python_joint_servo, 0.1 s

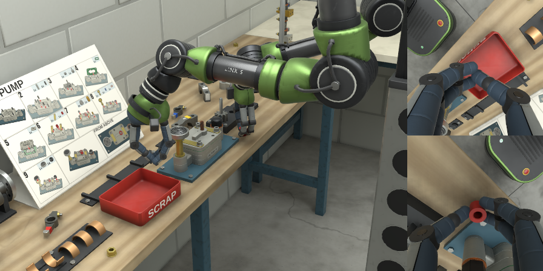R joints -27 -11 85 -41 -64 -96, 386 -139 833, 0 0 -100, -74 67 0, 12, tips 0 -14 145, 12 14 146, -12 15 147. L joints 3 -19 112 -26 -62 -137, 394 280 952, 0 0 -100, 77 64 0, 0, tips 0 4 145, 12 -5 146, -12 -5 146. Torso joints 821. Base. Camera -284 1150 1578, 47 -75 -47, -86 -51 -3
right.servo_j([-0.467, -0.192, 1.483, -0.723, -1.121, -1.675])
right.gripper.move(0.012)
right.move_thumb(0.000, -0.014, 0.145)
right.move_index(0.012, 0.014, 0.146)
right.move_middle(-0.012, 0.015, 0.147)
left.servo_j([0.053, -0.324, 1.949, -0.450, -1.082, -2.396])
left.gripper.move(0.000)
left.move_thumb(0.000, 0.004, 0.145)
left.move_index(0.012, -0.005, 0.146)
left.move_middle(-0.012, -0.005, 0.146)
torso.move(0.821)
base.move(0.000, 0.000, 0.000)

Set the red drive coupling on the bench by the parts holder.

right.servo_j([-0.467, -0.179, 1.425, -0.741, -1.088, -1.638])
right.gripper.move(0.000)
right.move_thumb(0.000, -0.005, 0.141)
right.move_index(0.012, 0.006, 0.143)
right.move_middle(-0.012, 0.005, 0.143)
left.move_thumb(0.000, 0.002, 0.144)
left.move_index(0.012, -0.003, 0.145)
left.move_middle(-0.012, -0.003, 0.145)
